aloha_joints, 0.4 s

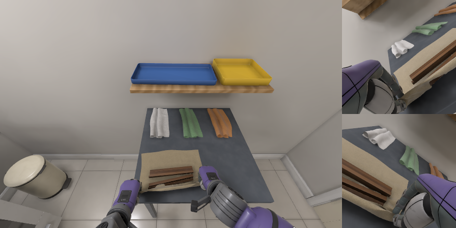R joints 6 35 -38 126 -12 -69 53, 319 -128 43, 4 0 -100, 100 0 4, 0, tips 15 44 122, 20 57 125, 4 58 124, -13 54 122. L joints -8 36 -38 129 -34 -58 63, 281 129 48, 22 0 -98, -98 0 -22, 0, tips 16 -44 122, 21 -57 125, 4 -55 124, -13 -52 122. Torso joints 495. Base. Head 0 45. Camera 131 0 631, 71 0 -70, 0 -100 0
[-0.140, 0.620, -0.669, 2.257, -0.593, -1.020, 1.098, 0.00, 0.016, -0.044, 0.122, 0.021, -0.057, 0.125, 0.004, -0.055, 0.124, -0.013, -0.052, 0.122, 0.100, 0.604, -0.669, 2.204, -0.211, -1.199, 0.927, 0.00, 0.015, 0.044, 0.122, 0.020, 0.057, 0.125, 0.004, 0.058, 0.124, -0.013, 0.054, 0.122, 0.495, 0.000, 0.000, 0.000, -0.001, 0.780]

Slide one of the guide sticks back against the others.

[-0.070, 0.626, -0.655, 2.299, -0.457, -1.104, 1.015, 0.00, 0.017, -0.052, 0.119, 0.021, -0.050, 0.123, 0.004, -0.054, 0.123, -0.013, -0.052, 0.122, 0.106, 0.605, -0.661, 2.217, -0.224, -1.195, 0.926, 0.00, 0.017, 0.051, 0.119, 0.020, 0.049, 0.122, 0.004, 0.057, 0.124, -0.013, 0.055, 0.122, 0.495, 0.000, 0.000, 0.000, -0.001, 0.779]
